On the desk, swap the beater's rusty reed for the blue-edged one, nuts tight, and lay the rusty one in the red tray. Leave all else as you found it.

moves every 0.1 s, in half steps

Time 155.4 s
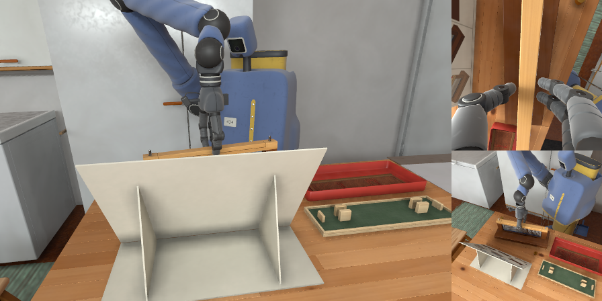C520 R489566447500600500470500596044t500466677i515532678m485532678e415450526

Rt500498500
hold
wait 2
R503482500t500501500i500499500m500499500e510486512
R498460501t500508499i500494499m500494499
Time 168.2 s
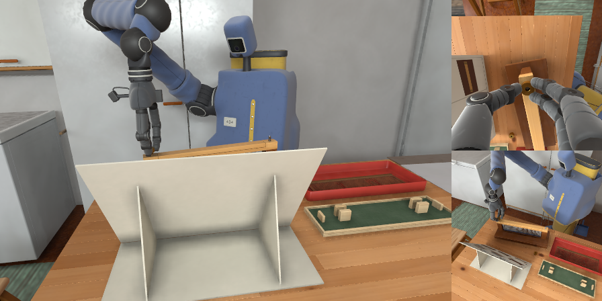C520 R445560433500600500494500600014t500480676i515517677m485515677e390465528

R502504506501596502500
R504504505501592502500e492512491
R504504505500586500500e497504497
R504504505500586500500e499502498
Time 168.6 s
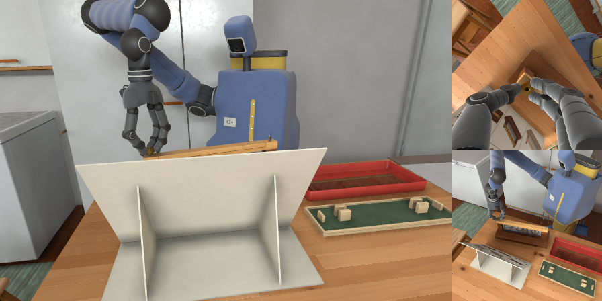C520 R445560434501600500566500575014t500479676i515516677m485515677e388467528

R504504505501586502500i500489496m500493498e508492504
R504504505501586502500e504494502
R505504506500586500500
R505504506500586500500e488514495
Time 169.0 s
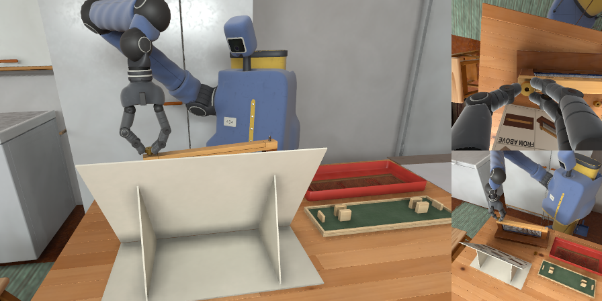C520 R445560434501600499598500519014t500479676i515516677m485515677e388467528

R505504506500584500500e507492505
R505504506500584500500e507490505
R505504506500584500500e496506495
R507504505500584500500e491516489
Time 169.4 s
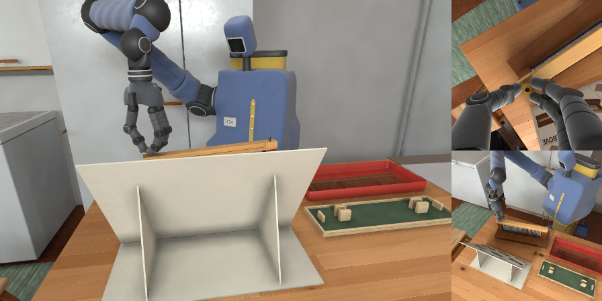C520 R445560434500600499590499456015t500479676i515516677m485515677e388467528

R507504505500584500500e504498499
R507504505500588500500e508492504
R507504505500594500500t500517493e499506496
R507504505500594500500e498506494
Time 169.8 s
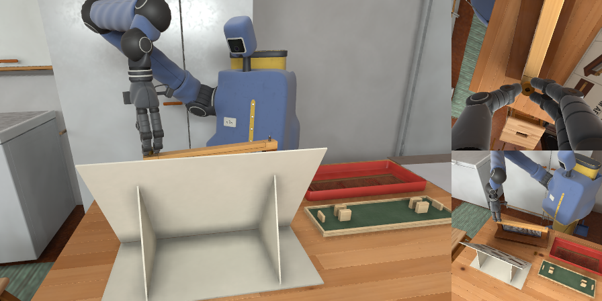C520 R445560434500600499542499409014t500480676i515517677m485516678e388467528

R508504504500590500500e507492499
R508504504500586500500e504496499
R507504502500558500500
R507504502500524500500
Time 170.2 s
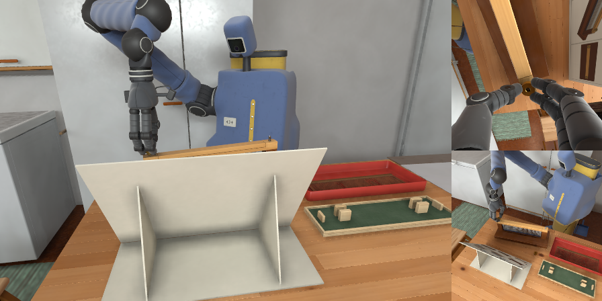C520 R445560434500600499491499400014t500480676i515517677m485517678e389467528

hold
hold
R506504501502496499500t500510496i500491497m500493498e507494499
R506504501502492499500t500502499i500498499m500498499e512486505
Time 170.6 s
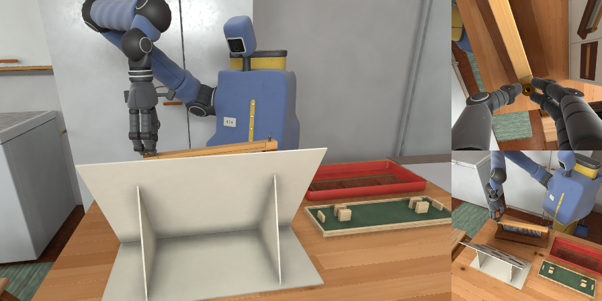C520 R445560434500600499492499400015t500480676i515517678m485517678e389466529

R504504502t500499500i500501500m500501500e514484507
R503504503500492500500t500498500i500502500m500503500e512484508
R503504503500460500500t500497500i500503500m500504500e512482508
R501502502500424500500t500495500i500506500m500507500
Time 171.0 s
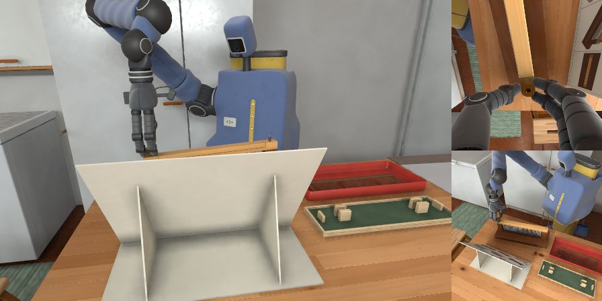C520 R445561435500600500515500401021t500477676i515521678m485521678e392462531

R501498502500408500500t500495500i500506500m500507500e516480510
R501500502500406500500m500505500
R503500500500408500500i500502500m500502500e519478510
R502500499500414500500
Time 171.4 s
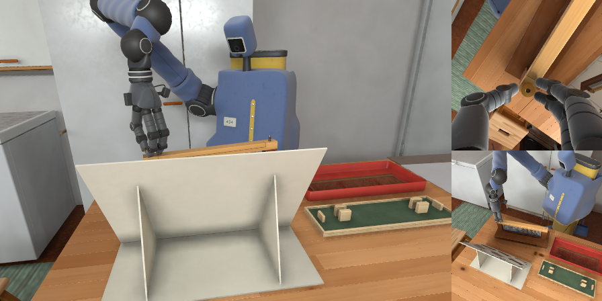C520 R445560434500600500576500435031t500473676i515526678m485526678e396458533

R503498500500414500500
R501500502502410499500
R500500500500404500500
R502500499499402498500
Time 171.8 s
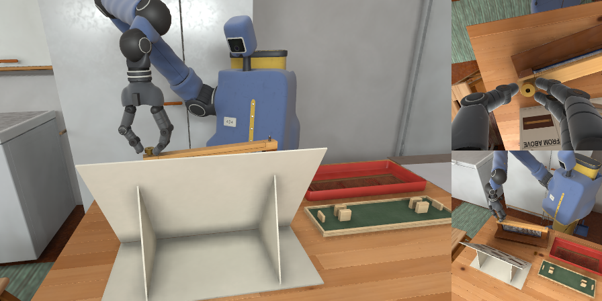C520 R445560434500600500600500501031t500473676i515526678m485526678e399454535

R504500499500402500500e526480510
R504500499500402500500
R506500501500404500500e532474510
R503500500500402500500
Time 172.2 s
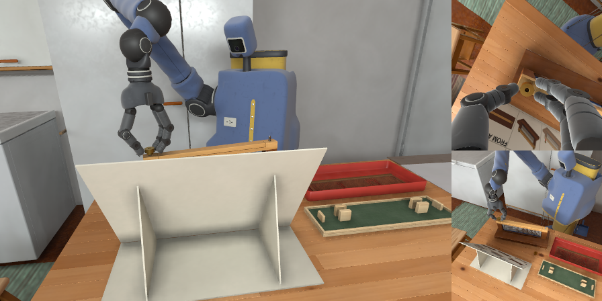C520 R445560434500600500572500569031t500473676i515526678m485526678e405449537

R504498502500400500500e536474512
R503500500499402498500
R503500500499402498500e536474512
R503500500500400500500
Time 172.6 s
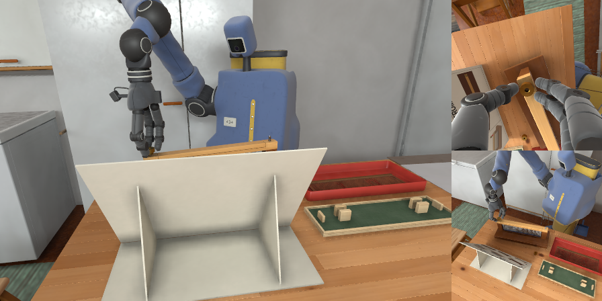C520 R445560434500600501504499600031t500473676i515526678m485526678e413443539

R506498501500398500500
R504500502500396500500e543478511
R503498503499396498500
R505500503499400498500
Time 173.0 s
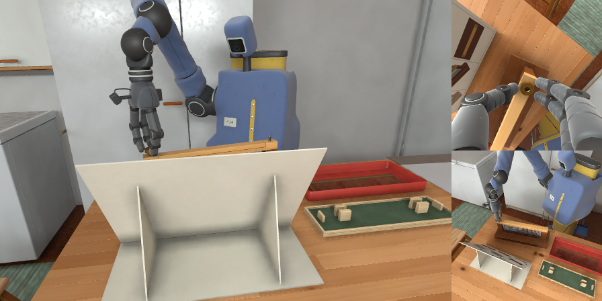C520 R446560434500600501439499579031t500473676i515526678m485526678e423438542

R503500503500402500500
R503500503500406500500e523490502
R504498502500408500500e501498502
R503500503500406500500e497500500
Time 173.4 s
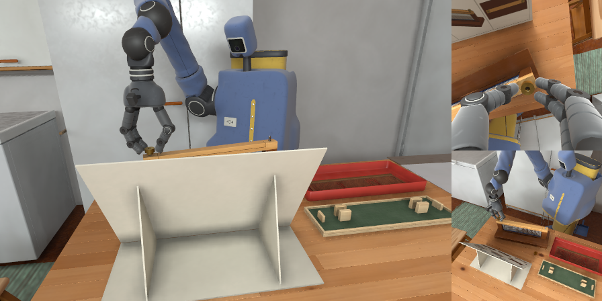C520 R446560434499600500400499508031t500473676i515526678m485526678e428435543

R503502503502406499500e498500501
R503500503502414499500e498500501
R503500503500446500500
R504500502500482500500
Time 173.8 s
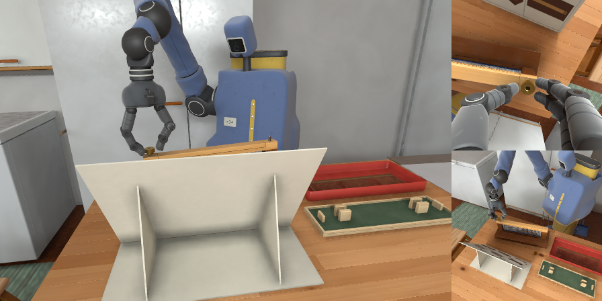C520 R446560435500600500409500458031t500473676i515526678m485526678e428435544

hold
hold
R503502500500496500500t500503500i500496500m500497500e489506496
R503502500500490500500m500496500e486508496
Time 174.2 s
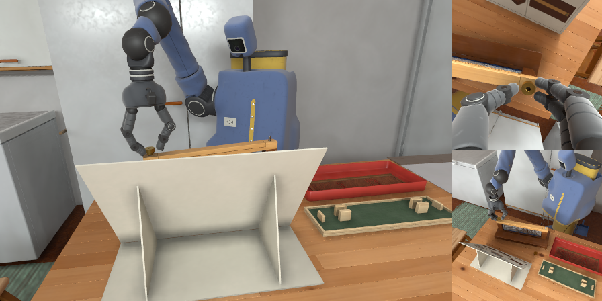C520 R446560434500600500410500456028t500474676i515524678m485525678e427435544

R501500502500492500500t500503500i500496500m500496500e492504496
Rt500503500i500496500m500496500
R504500502t500503500i500496500m500496500
Rt500503500i500496500m500496500
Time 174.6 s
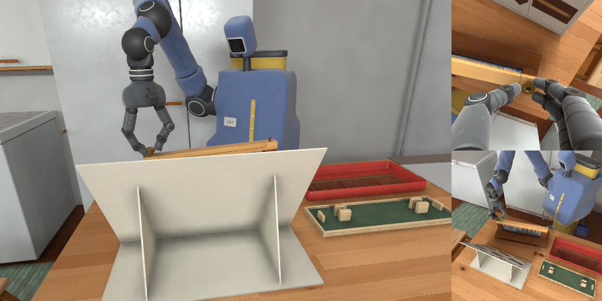C520 R446560434500600500411500454021t500477676i515521678m485521678e426436543

Rt500503501i500501500m500496500
Rt500503501i500501500m500496500
Rt500501499i500497499m500499499
R503502500498508501500t500505497i500493498m500496498e489506496
R504502499498542501500t500507497i500491498m500495498e438534481
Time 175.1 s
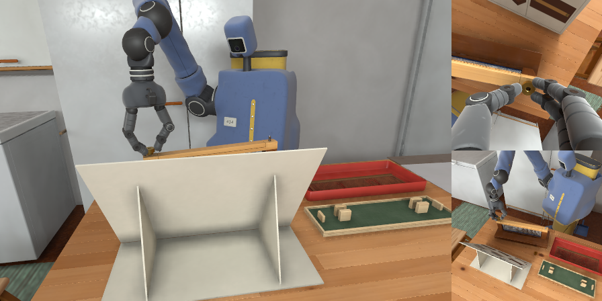C520 R446560434499600500408499460017t500480676i515519678m485518677e425436543

R503500500500580500500i500493498e413550473
R500502500500598500500t500507498i500492498m500492498
R503502500501602502500t500510496i500492497m500492497
R504502502501600502500t500512495i500492497
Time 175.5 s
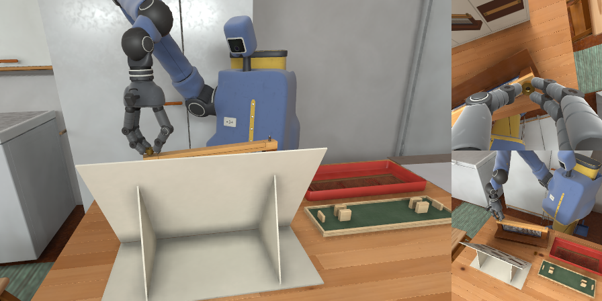C520 R446560434500600500403500523016t500479676i515518678m485517677e410445539

R503502500501600502500t500511496
R501502502501600502500
R501502502500600503500m500494498e474524485
R501502502500598503500
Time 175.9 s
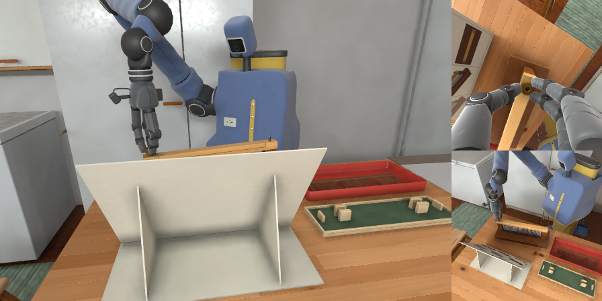C520 R446560434500600500446500584015t500479676i515518678m485517677e403451535

R503502503500598500500e476524486
R503502503500596500500
R501502504501596502500
R503502503501596502500e480524485
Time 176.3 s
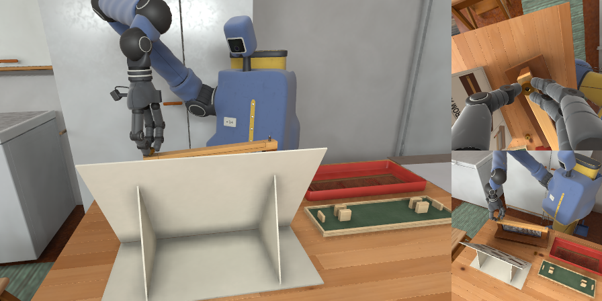C520 R445560433500600500527500596015t500479676i515517677m485516677e397457533

R503502503501596502500
R502502506500594500500e483522488
R504502505500596500500
R504502505501596502500
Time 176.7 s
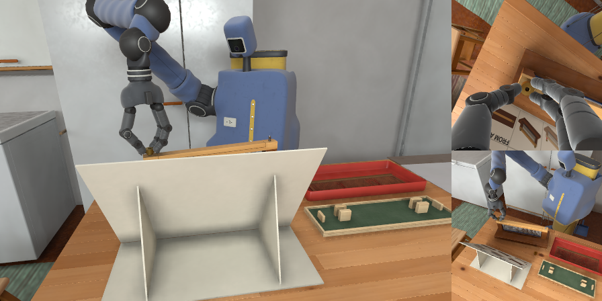C520 R445560434501600500585500553015t500479676i515517677m485516677e392462531

R504502505501594502500e487520487
R504502505500596500500
R505502506500596500500e485518489
R504502505501596502500e491516489
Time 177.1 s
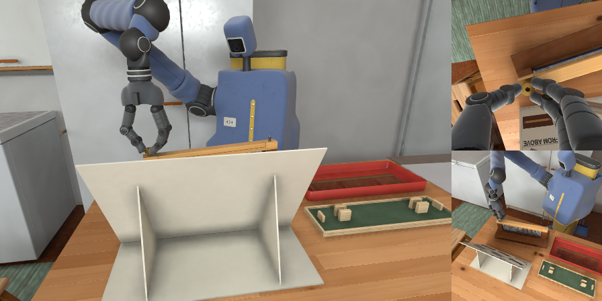C520 R445560434500600499598499482015t500479676i515517677m485517677e388466529

R507502505501594502500e502502496
R507502505500590500500e507490505
R507502505500584500500e500498500
R505502503500584500500e494512492
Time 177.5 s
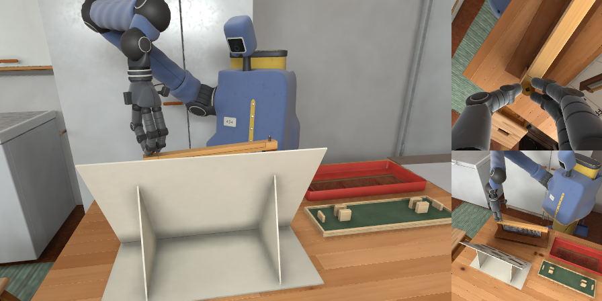C520 R445560434500600499565499424015t500480676i515517677m485518677e388466529

R505502503500584500500e499506496
R507502502500586500500e510490502
R507502502500592500500
R507502502500582500500e496510493
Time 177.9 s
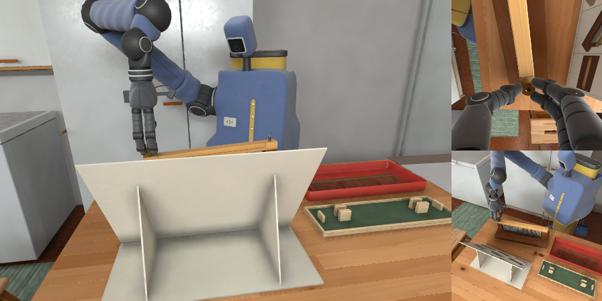C520 R445560435500600500503500400015t500480676i515518678m485518677e388467528

R504502502500546500500
R504502502
hold
hold
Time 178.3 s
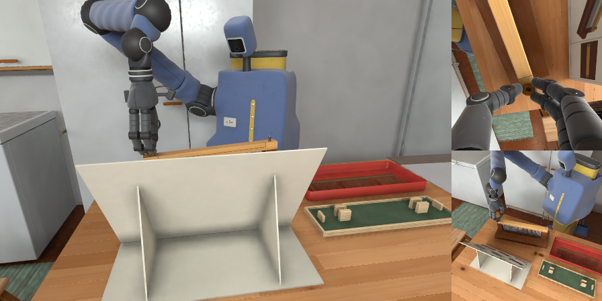C520 R445560435500600499490499400015t500480676i515518678m485518677e388468528

R504502502500496500500t500507497i500495498m500495498e508492501
R504502502500494500500t500502500i500499500m500499500e512484505
R504502502500494500500t500499500i500501500m500501500
R503502500500490500500t500497500i500502500m500502500
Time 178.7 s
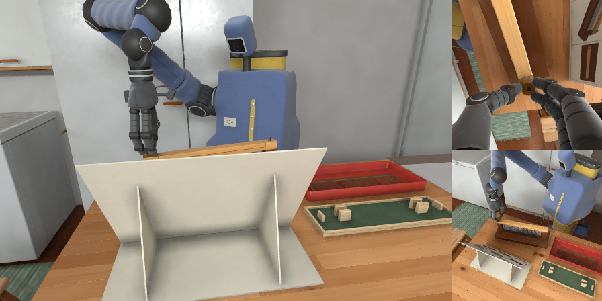C520 R445560435500600500495500400018t500479676i515520678m485519678e389465529

R503502500500460500500t500496500i500503500m500503500
R503502500500424500500t500495500i500505500m500505500e511484507
R501500502500408500500i500505500m500506500
R501498502500406500500e516480510
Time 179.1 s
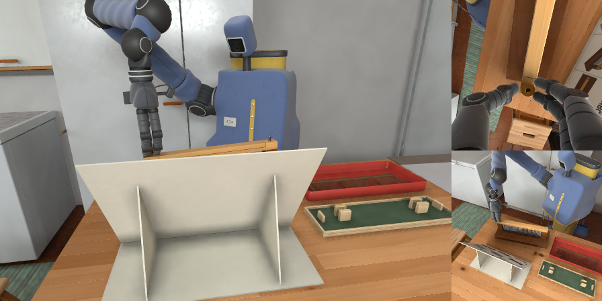C520 R445560435500600500549500413028t500474676i515524678m485524678e391463530

R500500500500406500500
R502500499500406500500t500499500e519478510
R502500499500406500500
R503500500500406500500e520478512
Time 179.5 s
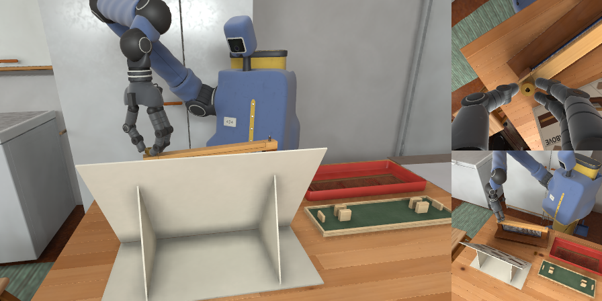C520 R445560434500600500595500468030t500473676i515525678m485526678e395458532

R503500500500406500500
R503500500500404500500e525476511
R503500500499402498500
R503500500502402499500e527474511
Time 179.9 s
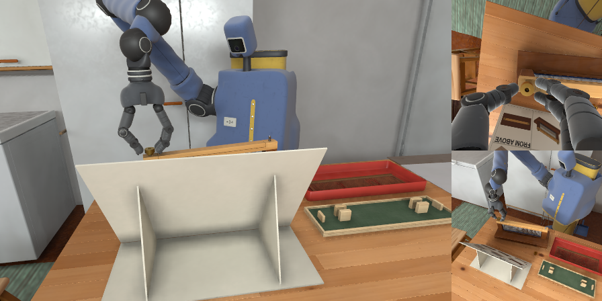C520 R445560434501600500591499541031t500473676i515526678m485526678e400453535

R503500500500402500500
R504500499500402500500e533474512
R504500502500402500500
R506500501499400498500e536474512
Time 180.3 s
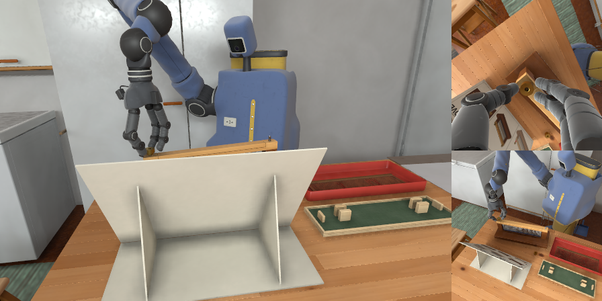C520 R445560434500600501537499593031t500473676i515526678m485526678e408447537

R503500500499402498500
R504500502500400500500
R504500502500398500500e540476511
R504500502499398498500
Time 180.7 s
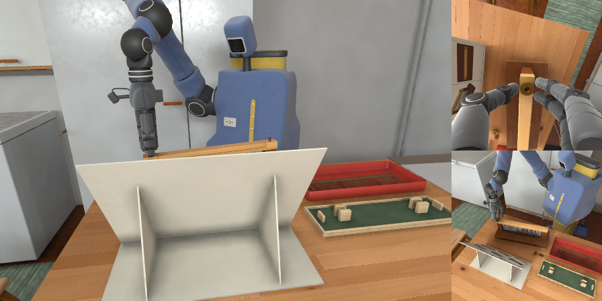C520 R446560434500600501462499592031t500473676i515526678m485526678e416441540

R504500502499398498500
R504498502500396500500e547474510
R504500502500396500500
R504500502500400500500
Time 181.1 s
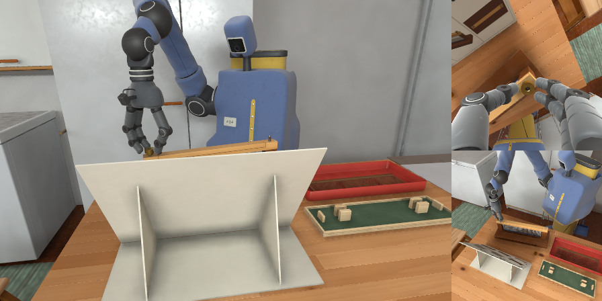C520 R446560434499600501407499537031t500473676i515526678m485526678e426436543

R503502503500404500500e512494505
R501500504499404498500e494502502
R501500504500406497500e493502501
R503500503500426500500e499500498
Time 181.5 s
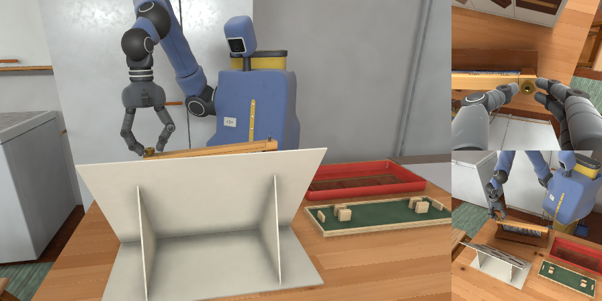C520 R446560434500600500403500474031t500473676i515526678m485526678e428435544

R506500501500462500500
hold
hold
hold
R503500500500494500500t500504500i500495500m500496500e495504497
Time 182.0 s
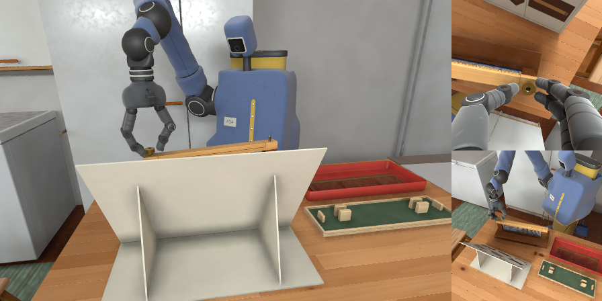C520 R446560434500600500409500458031t500473676i515526678m485526678e428435544

R503500500500490500500e491506495
R501502502500494500500e493504495
Rt500504500i500495500m500496500e497502497
Rt500504500i500495500m500496500
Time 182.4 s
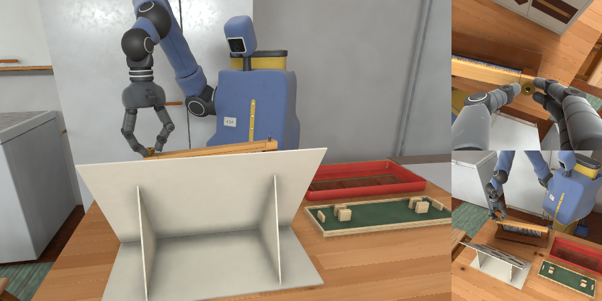C520 R446560434500600500411500454022t500477676i515520678m485522678e426436543

Ri500495500m500496500
Rt500499501i500501500m500496501
R503500500t500498500m500496500
Rt500505498i500495498m500498499
R504500502498506501500t500510496i500491497m500495497e491506495
